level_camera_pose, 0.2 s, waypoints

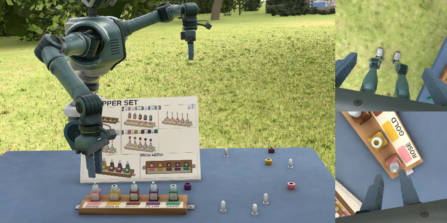R -242 500 1229, 0 100 0, -43 0 -90, 26. L 98 261 2006, 0 100 0, -8 0 -100, 110. Base. Camera 612, -1 25 97, 100 4 0
R439625557500600500457500410026 L525565751500600500492500400110 B500500500

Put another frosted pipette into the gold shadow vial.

R442617565500600500457500410026
